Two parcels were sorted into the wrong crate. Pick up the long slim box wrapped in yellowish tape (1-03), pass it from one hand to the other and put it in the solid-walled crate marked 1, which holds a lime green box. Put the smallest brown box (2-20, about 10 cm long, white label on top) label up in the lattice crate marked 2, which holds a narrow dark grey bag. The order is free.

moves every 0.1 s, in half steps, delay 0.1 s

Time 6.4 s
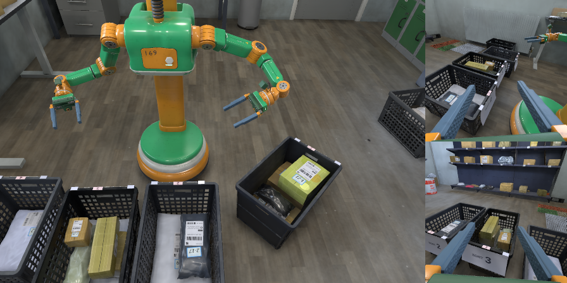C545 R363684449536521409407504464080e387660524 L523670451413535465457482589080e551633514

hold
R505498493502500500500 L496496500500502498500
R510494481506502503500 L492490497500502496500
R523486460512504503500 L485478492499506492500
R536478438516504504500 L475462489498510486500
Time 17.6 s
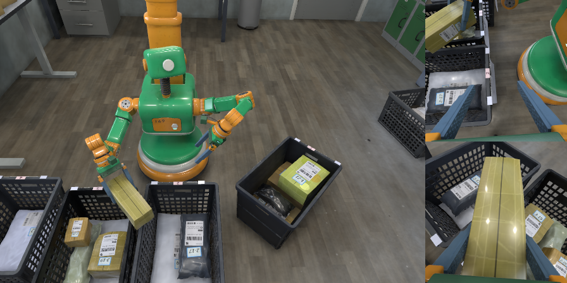C545 R426727400545578456431499427076e394723454 L491707436442582498496500600080e542673483

R541498561502458498500e477500509 L490498501
R541498561502458498500e483500506 L484498502
R539496561500460498500e487500505 L476498501
R539496561500460496500e485498504 L466498500
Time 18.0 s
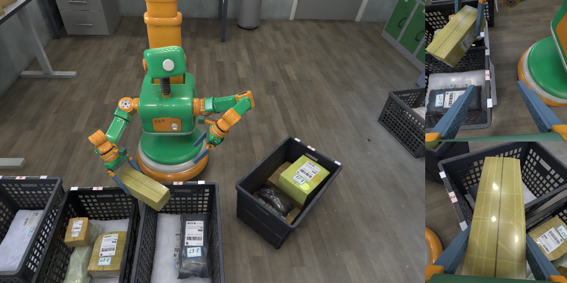C545 R435727412555578472455499411076e390723455 L488706436443582498496500600080e541672482

R539496561500460496500e483494504 L458498499
R539496563502460498500e484490502 L456498499
R537496561502460498500e486488500 L456496499498500500500
R535496559500460498500e490488499 L462496499
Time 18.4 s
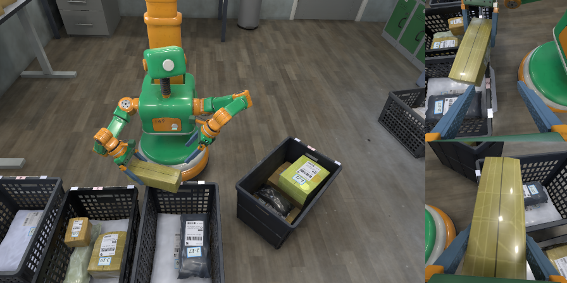C545 R443727425561578489482500402076e387721455 L479706435443582498496500600080e537669480

R532496554500464496500e494490499 L470498500
R525496543500472496500e496492500 L480498502
R517498528500482498500e498494498 L488498501
R508498513 L494498499
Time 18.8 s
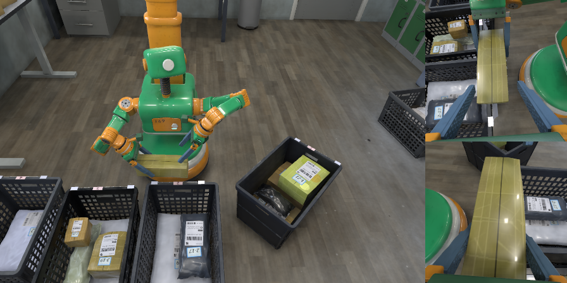C545 R448727434562578501503500400076e386719455 L474706435443582498496500600080e535668479

hold
R500498502
hold
L498502502
L494514501
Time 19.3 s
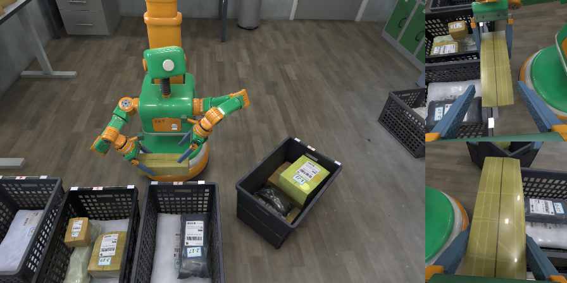C545 R448727434562578502504500400076e386719455 L473706435443582497496500600080e535668479

R500498502500500498500 L488528503
L484540502
L480548502
L482548500
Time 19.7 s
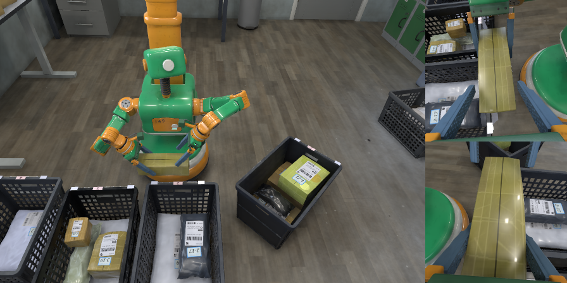C545 R448727434563578502504500400076e386719455 L470714435443582498496500600080e535669477

L484544502
L484542502
L484540500500502500500
L486536500
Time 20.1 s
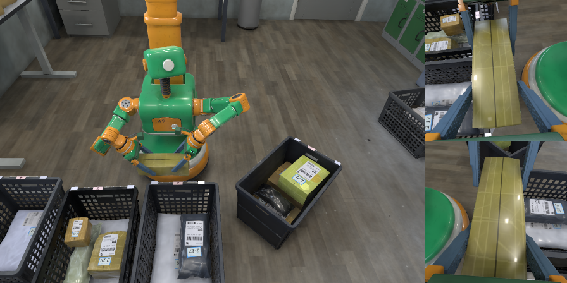C545 R448727434563578502504500400076e386719455 L466723435443582498497500600080e535671474

L490528501
L494516501
hold
hold
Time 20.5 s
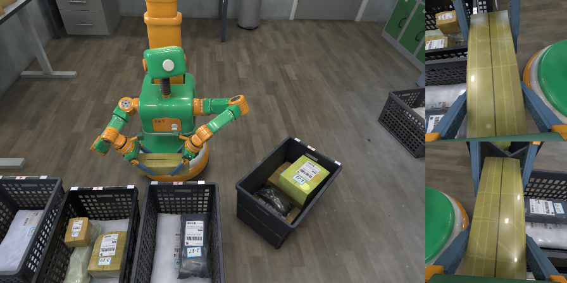C545 R448727434563578502504500400076e386719455 L465727435443582498497500600080e534672473

L500498500500500502497
hold
L500500502500500500497
hold
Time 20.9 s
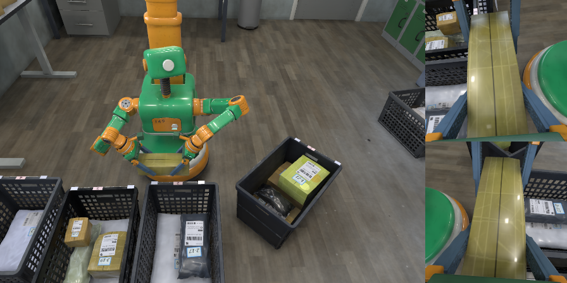C545 R448727434563578502504500400075e386719455 L465727435442582498497500600075e534672473

R500498500500500500497 L500500502498500500497
L500500500
L500500500498500500497
hold
R500500502502500498497 L500500502500500498497
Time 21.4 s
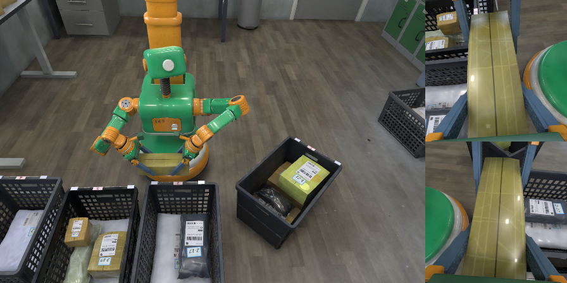C545 R448727434563578502504500400075e386719455 L465727435442581498496500600075e534672473

hold
R500498500502500500500
R500498500
hold
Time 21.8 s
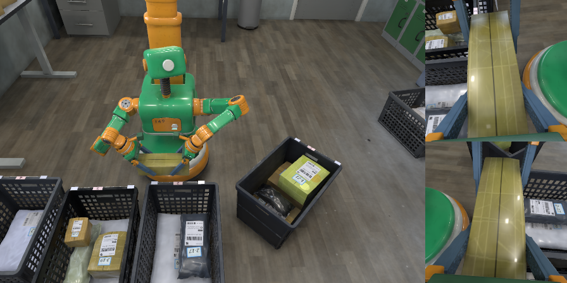C545 R448727434563578503504500400075e386719455 L465727435442582499496499600075e534672473

hold
R500500500500500500505
hold
hold
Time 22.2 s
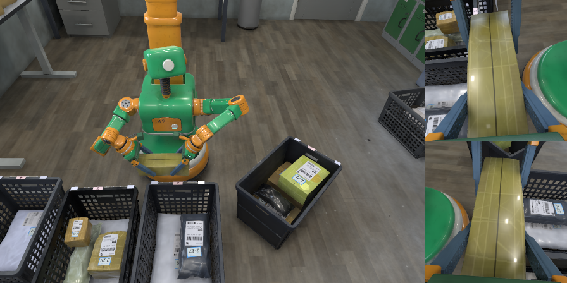C545 R448727434563578503504500400080e386719455 L465727435443582498496499600075e534672473

hold
R496494502 L508498501
R486486500e482482502 L522496501
R468472500e465464506 L548492504500498502500
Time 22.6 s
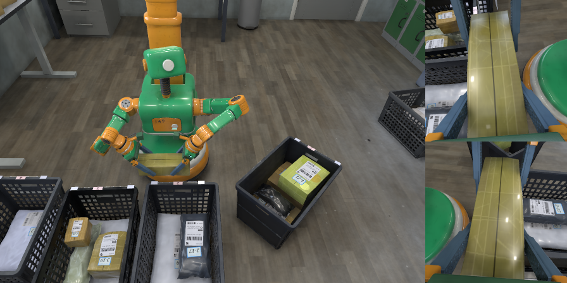C545 R447726434563578503504500400080e385718455 L467727435443582498497500600075e535672474

R448452498e450444512 L576490505500494500500
R437450490500508500500e445444522 L594492509500486500500
R432466476498520502500e446452530 L595496513500474498500
R436486466496530502500e449470538 L589500515500466498500
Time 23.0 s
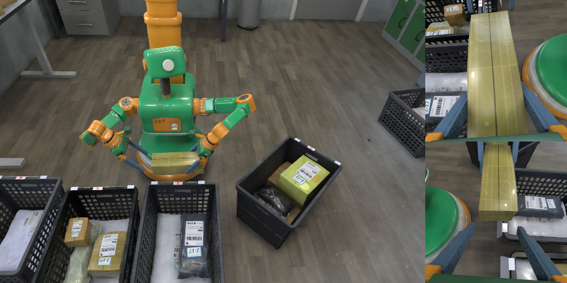C545 R435717432563578498498500400080e374707459 L485726437442581491486501599075e546678486

R442502461496534502500e459482535 L583502516502462498500
R449512458496536503500 L579504516502462498500
R451516458496538503500 L577504515502462498500
R449514458496538503500 L577504515502460498500
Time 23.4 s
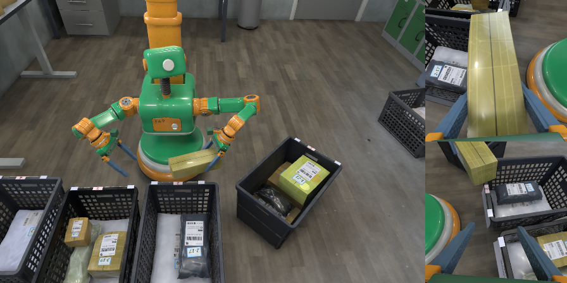C545 R424718423560578481472497404080e366705467 L502726440447581476459500591075e553691499

R449514458496538503500 L579504516502460498500
R449516458494538503500 L579504516502460498500
R448516460494540503500 L580504518502460498500e495562526
R446514459496540503500 L580504518502460496500e493550525
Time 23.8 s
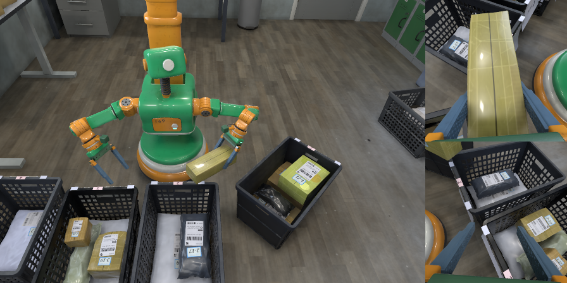C545 R413721414551577463447494415080e363706472 L519727443456581462434500575075e554709506

R446514459496538503500 L580504518502460496500
R446514459494538501500 L581504516502460498500
R446514459494538501500 L580504518502460498500e492526519
R450512460496536503500e511530491 L578504518500460498500e493512525
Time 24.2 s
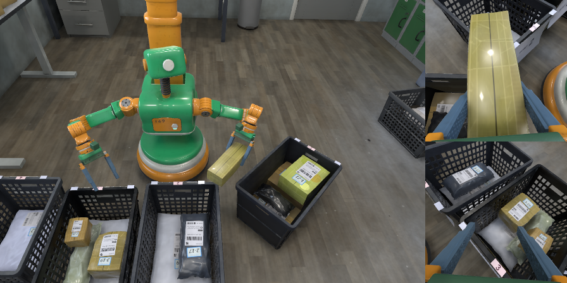C545 R402724405539576448427491432080e361706475 L536728447469582452416500554075e552716510

R456510464495532505500e536566466 L573502517500464498500e497500528
R455514468496534503500e545572463 L571502517502466498500e497498526
R450516466496536502500e542556471 L574502517502464498500e497496526
R446516463496538502500e539540475 L580502520500460498500e497494528
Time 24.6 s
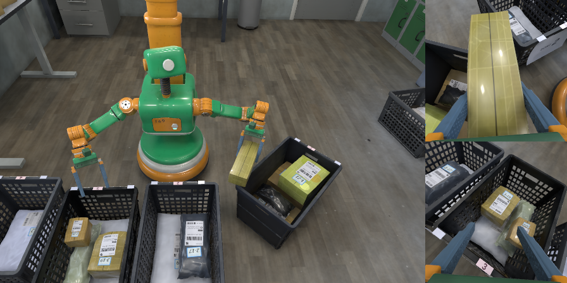C545 R392726398525575439413489452080e368718469 L551728450482582446405499531075e551717515

R444518463496540503500e537532478 L582502520500460498500e496490530
R446518463496540503500e537528480 L582502520500460498500e497490522
R449532458496536503500e534526484 L584500520500458496500
R455548452496530503500e534526486 L584500522500458496500
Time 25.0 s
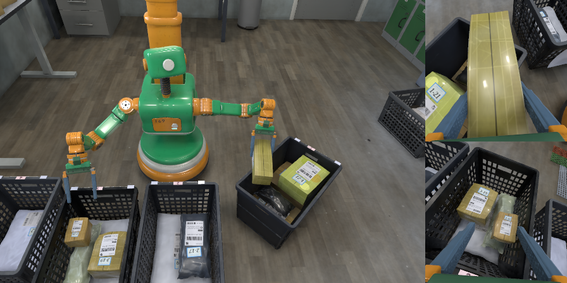C545 R381731389507574433404487476080e375724465 L568729454498582443400500502075e550715519

R469560454498520502500e538528488 L584500522498458498500
R483562460498512502500e539528491 L584502522498458498500
R491552471e535524492 L584502524500460496500
R496538481e529518493 L582500524500460496500
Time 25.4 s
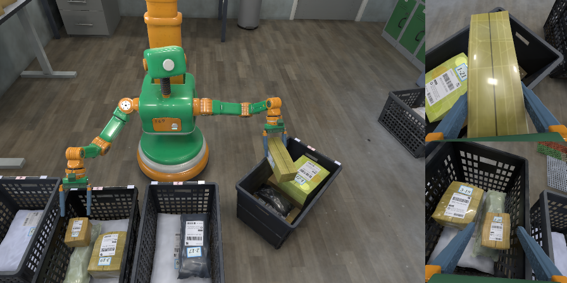C545 R377742381500573432402487486080e383729462 L586730458515582445404500473075e550714520

R499520492 L582500524500458498500
R500508498 L584500524500458496500
L584502524498460496500
L580510524498460496500
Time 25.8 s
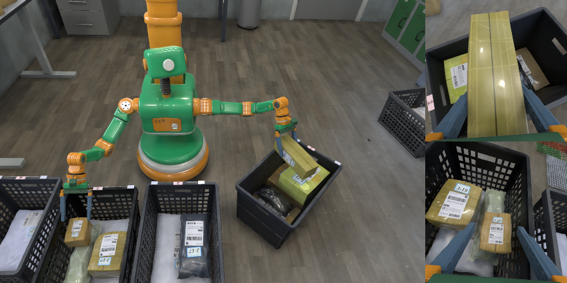C545 R377745379499573431402486486080e385730462 L603731463530583452415500447075e552711517

L562536522500468496500
L542562515500478496500
L521576509
L505574505498496498500
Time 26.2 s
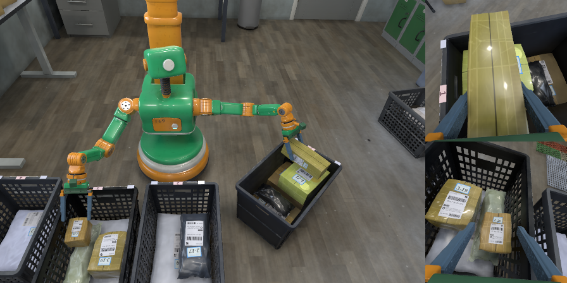C545 R377745379499573431402486486080e385730462 L613743466538583458425501433075e551713518

L500558502
L498540500
L498526500
L500516500
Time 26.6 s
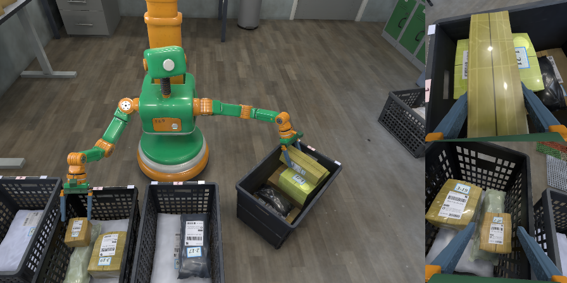C545 R377745379499573431402486486080e385730462 L613753466539582458426501433075e549717520

L500506502
hold
hold
R498506496 L498502502502500502510
R497514492498498500500e510504497
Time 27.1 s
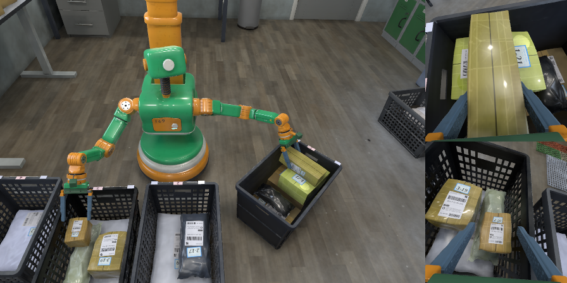C545 R377745379499573431402486486080e385730462 L613754466539581457426501433075e549718520

R498526486498496498500e517508496 L500500500502500500500
R496536483498498498500 L500496502
R496536481498498500500 L497486506
R496530483 L493472509
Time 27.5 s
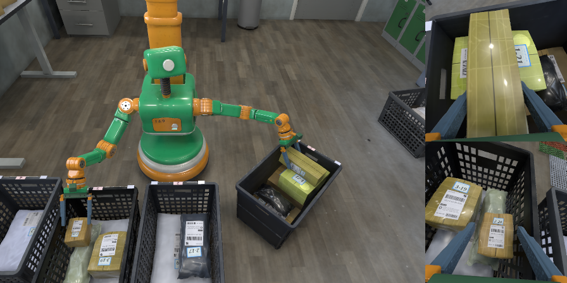C545 R376751376501572431402487484080e387731461 L613754466539582458426501433080e549718520

R498528484498500500500 L486450514
R500528484 L481428520
R498528484 L477410523496498498500
R498526486 L477404523493498493500
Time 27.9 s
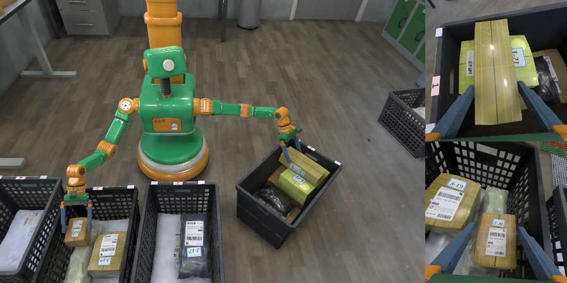C545 R376758372502572430402487484080e389731460 L610742470539582458426501433080e549716522

R497522488 L477408523491498493500
R499516492500500500497 L479418522491500493500
R498508496 L486438516495500495500
R500502500500500500497 L491460509496500498500
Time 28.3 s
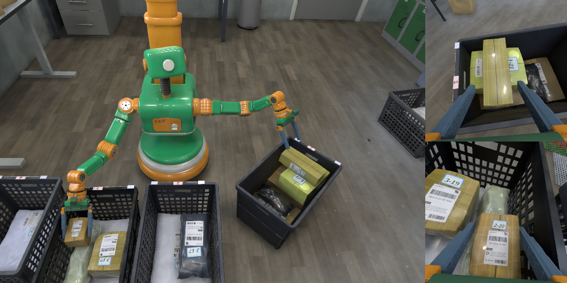C545 R376762370502572430402487484077e389729459 L605724475544576453426500432080e550714523

L496480503
R500500500500500500497
hold
R500500500500500500497
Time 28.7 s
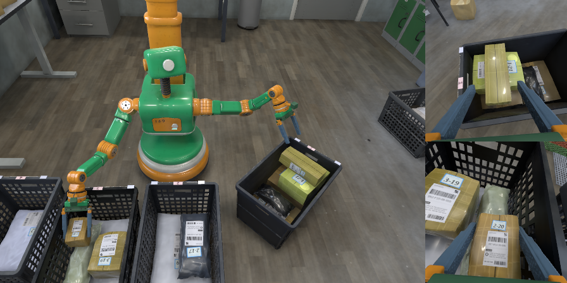C545 R376762369502572430402487484075e389729459 L605720476544576452426500432080e550713522

hold
R500500502498500500497
hold
hold
hold
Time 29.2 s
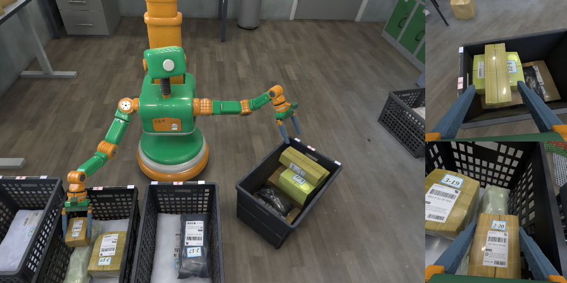C545 R376762370502571430402487484075e389730459 L605720476544576452426500432080e550713522

hold
hold
L498498502
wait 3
R500486502
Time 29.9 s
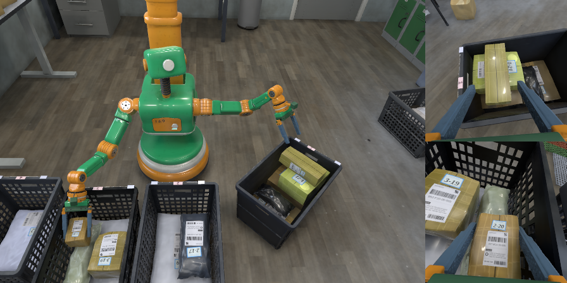C545 R376762370502571430402487484075e389730459 L604720476544576452426500432080e550713522

R502468502
R503436506
R505412509500500500497
R507396511
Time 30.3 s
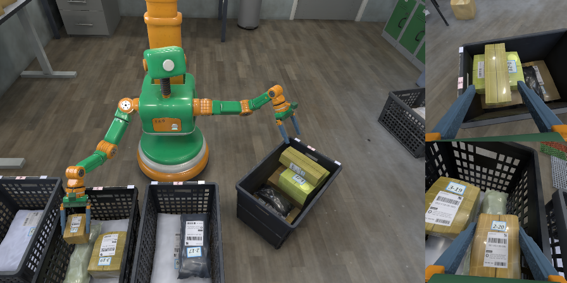C545 R377750371502571430402487484074e389727458 L604720476544576452426500432080e550713522

R511392511
R522394515500498500497
R542404515500494498500
R573434515500486496500
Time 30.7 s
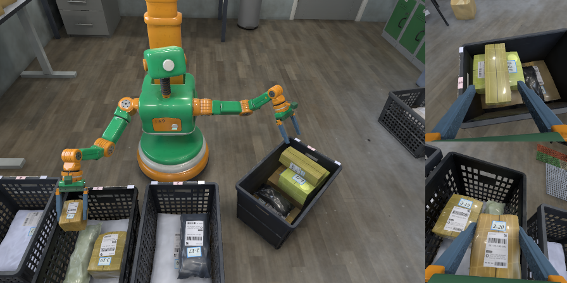C545 R382728374503572430402487483074e390719453 L604720476544576452426500432080e550713522

R599466516502480496500e527494489
R613488516502476496500e531506494
R619496514500476496500
R619500514501476494500
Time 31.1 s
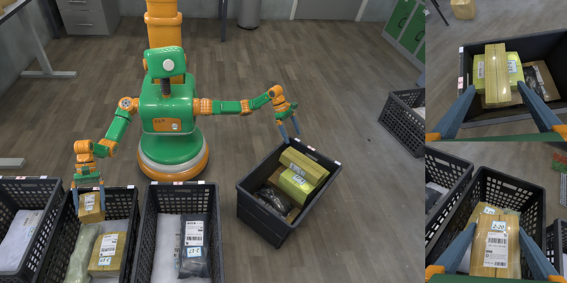C545 R404724377514572432406489469074e397719451 L604720476544576452426500432080e550713522

R619500516503474494500
R617500518503474494500
R617500518503476494500
R619498516503476494500
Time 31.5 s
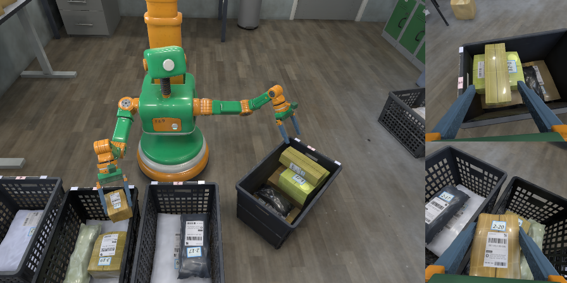C545 R428724381527573437412492453074e407720450 L604720476544576452426500432080e550713522

R619498516503476494500
R617498518501476494500e542490499
R617498518501474494500
R617498518501474494500
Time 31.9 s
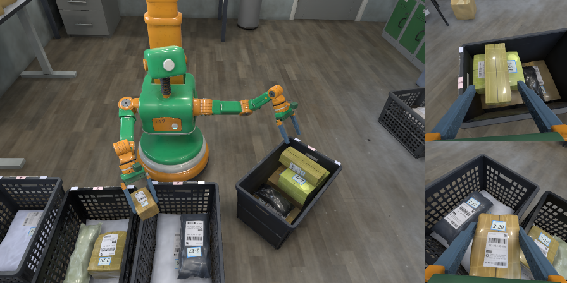C545 R453724384539573444421495439074e417718450 L604720476544576452426500432080e550713522

R618500520503476494500
R616502520501476494500
R612508520501476494500
R603530518501480494500
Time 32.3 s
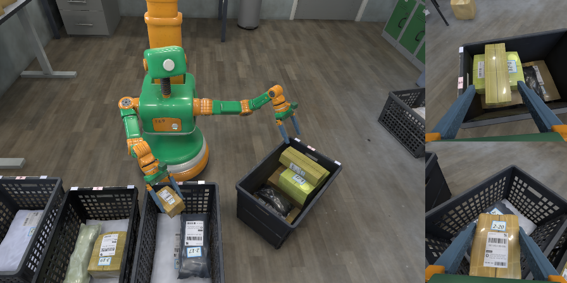C545 R477725387550572453432498426074e427713452 L604720476544576452426500432080e550713522

R589556515500484496500
R563582512500490496497
R539598509498494498500
R523604507e498546516
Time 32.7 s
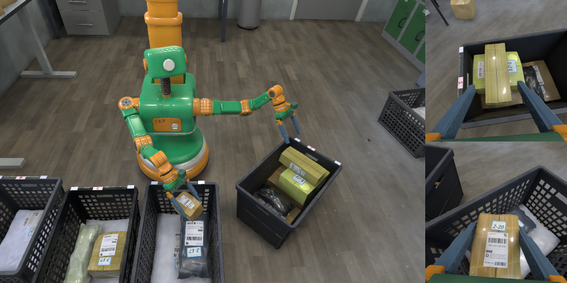C545 R492741389555572457438500421074e433717455 L604720476544576452426500432080e550713522

R517602506e493536511
R510582503
R506560503
R502542502
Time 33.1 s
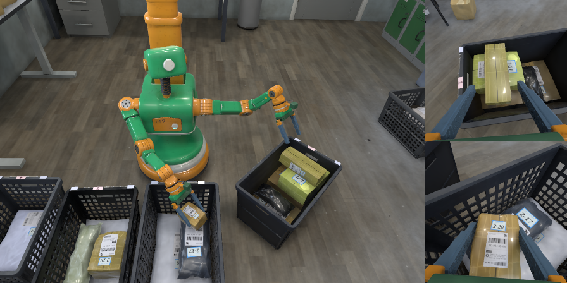C545 R494759390555572457439499421074e433722457 L604720476544576452426500432080e550713522

R500530504
R498514502e494500497
R498506502502500500497
hold
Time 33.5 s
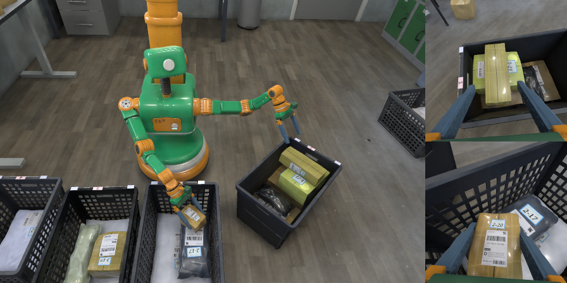C545 R494763390555572457439499421072e432723457 L604720476544576452426500432080e550713523

R500502502500500498497
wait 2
R500500500500500500500
R500500500500500500497
hold
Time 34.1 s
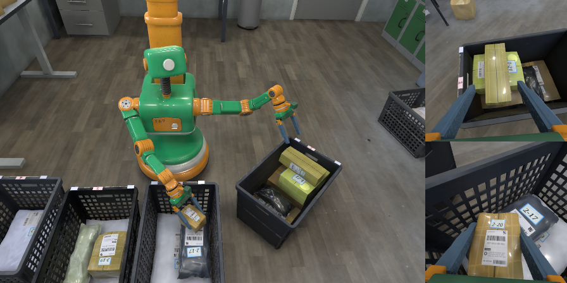C545 R494763390555571457439500421072e432723457 L604720476544576452426500432080e550713523

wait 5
R500498502500500500508
hold
R500500500
hold
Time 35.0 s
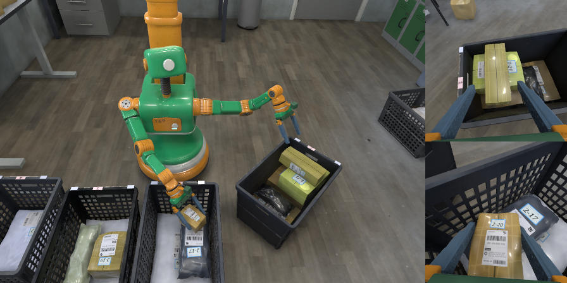C545 R494763390555571457439500421080e432723457 L604720476544576452426500432080e550713522

hold
R496490503
R489480509
R480458516
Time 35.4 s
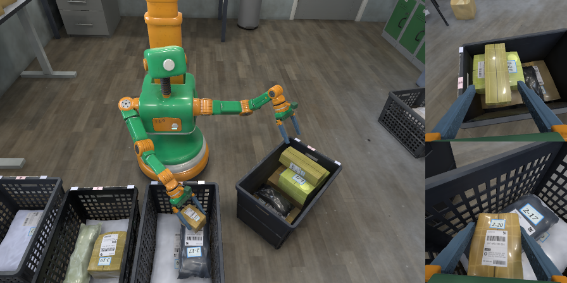C545 R494762390555571457439500421080e431724458 L604720476544576452426500432080e550713523

R469434524
R460414531498500496500
R458406533497500492500
R460404533495500491500
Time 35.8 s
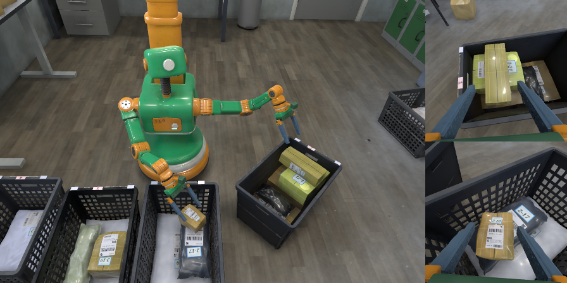C545 R487747396556569456438500421080e425730458 L604720476544576452426500432080e550713523

R462408532495500491500
R467426524495500493500e498494496
R478450515e506492497
R489472509500498498500
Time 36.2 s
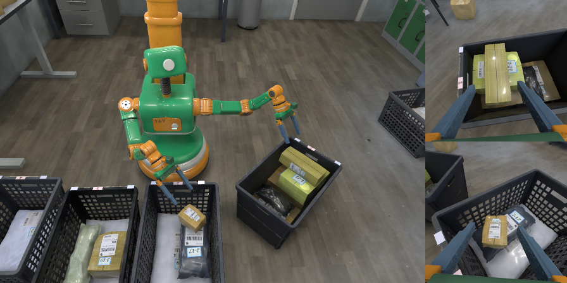C545 R479730402560564452438500422080e423729457 L604720476544576452426500432080e550713523

R495488505500500498500
hold
hold
hold
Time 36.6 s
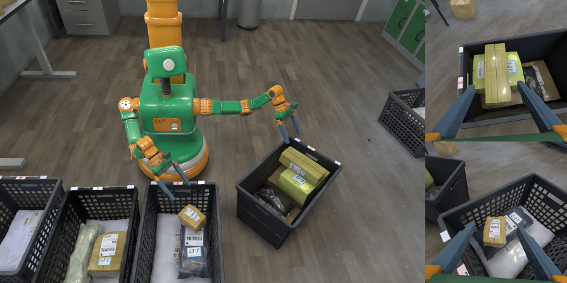C545 R479727403561564452438500422080e424729457 L604720476544576452426500432080e550713522

hold
hold
hold
hold
